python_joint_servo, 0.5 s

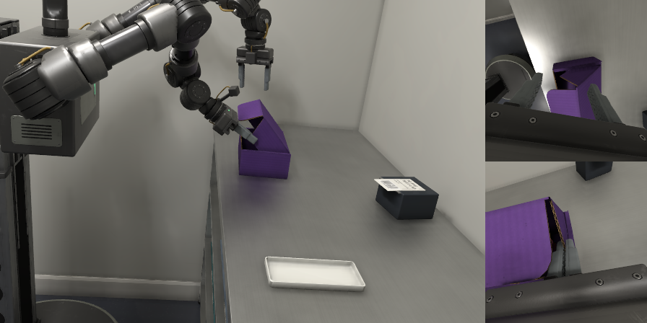R joints 123 -16 -126 106 -72 -29 38, 596 1 115, 84 -6 -53, -7 -100 0, 2. L joints 132 14 -130 74 -74 40 26, 616 231 226, 9 4 -99, 89 -45 7, 74. Torso joints 685. Base. Camera 383 -1336 543, 13 93 -35, 99 -10 11
right.servo_j([2.149, -0.285, -2.205, 1.859, -1.253, -0.499, 0.664])
right.gripper.move(0.002)
left.servo_j([2.296, 0.242, -2.267, 1.290, -1.292, 0.704, 0.457])
left.gripper.move(0.074)
torso.move(0.685)
base.move(0.000, 0.000, 0.000)

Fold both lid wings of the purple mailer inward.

right.servo_j([2.147, -0.288, -2.207, 1.858, -1.254, -0.504, 0.670])
right.gripper.move(0.000)
left.servo_j([2.132, -0.025, -2.508, 0.856, -1.208, 1.285, 0.732])
left.gripper.move(0.080)
torso.move(0.686)
